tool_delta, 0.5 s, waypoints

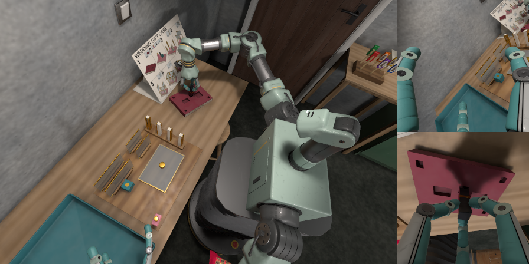R 67 836 753, 16 98 -11, 92 -11 37, 19, tips 0 -14 146, 17 10 146, -16 9 146. L -130 606 -3, -49 7 87, 87 10 48, 142, tips 0 82 147, 71 -41 147, -71 -41 147. Camera 928, 11 86 49, 99 -13 0

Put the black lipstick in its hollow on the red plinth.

R502498513501501501485t500506497i488494494m510498496 L500500500
